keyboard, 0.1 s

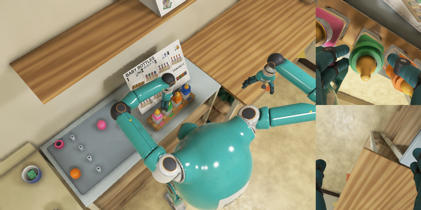R 554 1171 771, 0 100 1, -95 0 30, 126, tips 0 -75 146, 12 74 147, -12 74 147. L 73 1322 763, 2 100 0, 30 0 95, 57, tips 0 38 145, 12 -36 146, -12 -36 147. Base. Camera 1453, 1 87 49, 100 -2 0

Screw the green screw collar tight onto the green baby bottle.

L> q13 x1
